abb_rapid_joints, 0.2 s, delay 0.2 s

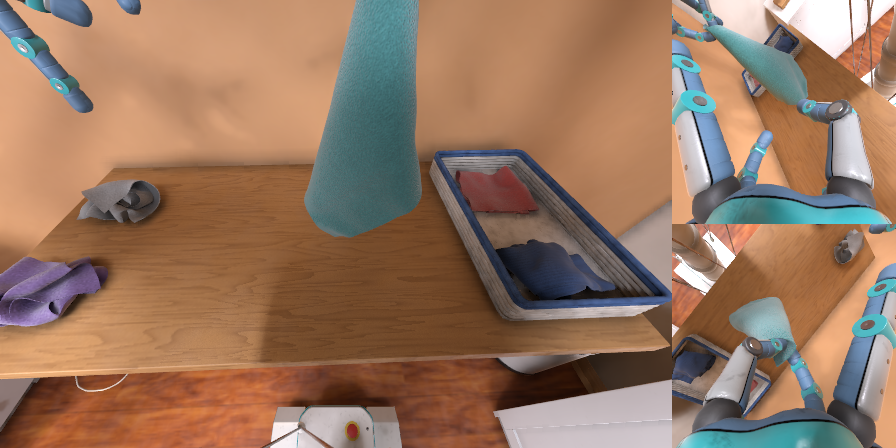R joints 116 49 -104 105 129 -47 62, 421 -44 372, 1 40 -92, 100 1 1, 0, tips 0 -5 121, 98 0 106, 0 9 122, -97 0 107. L joints 36 64 -28 115 -66 65 -136, 395 176 332, -1 -81 -58, -100 0 1, 43, tips 0 28 123, 98 0 107, 0 -28 123, -99 0 106. Torso joints 632. Base. Head 0 48. Camera 155 0 354, 67 0 -74, 0 -100 0
T_ROB_R: MoveAbsJ [116.2,48.9,-104.2,105.1,128.8,-47.0,61.5], vmax, fine, tool0;
T_ROB_R: g_MoveTo 0.1;
T_ROB_R: Set_thumb [0.0,-4.6,121.3];
T_ROB_R: Set_index [98.5,0.0,106.4];
T_ROB_R: Set_middle [0.0,8.9,122.1];
T_ROB_R: Set_ring [-96.9,0.0,107.2];
T_ROB_L: MoveAbsJ [36.2,63.5,-28.2,115.3,-66.0,64.7,-136.0], vmax, fine, tool0;
T_ROB_L: g_MoveTo 42.5;
T_ROB_L: Set_thumb [0.0,27.7,122.9];
T_ROB_L: Set_index [98.3,0.0,106.6];
T_ROB_L: Set_middle [0.0,-28.3,123.1];
T_ROB_L: Set_ring [-98.9,0.0,105.9];
Set_torso [631.7];
Set_base [0.0,0.0,0.0];
Set_head [0.0,48.0];

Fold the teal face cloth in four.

T_ROB_R: MoveAbsJ [120.5,46.0,-105.3,103.8,128.9,-53.4,64.6], vmax, fine, tool0;
T_ROB_R: g_MoveTo 0.0;
T_ROB_R: Set_thumb [0.0,2.2,117.2];
T_ROB_R: Set_index [99.0,0.0,105.5];
T_ROB_R: Set_middle [0.0,-2.2,116.2];
T_ROB_R: Set_ring [-98.3,0.0,105.8];
T_ROB_L: MoveAbsJ [24.7,55.9,-25.5,108.4,-61.6,61.2,-152.6], vmax, fine, tool0;
T_ROB_L: g_MoveTo 42.7;
T_ROB_L: Set_thumb [0.0,27.8,122.9];
T_ROB_L: Set_index [98.7,0.0,106.5];
T_ROB_L: Set_middle [0.0,-28.4,123.6];
T_ROB_L: Set_ring [-99.3,0.0,105.6];
Set_base [-0.1,0.0,0.0];
Set_head [0.1,48.0];
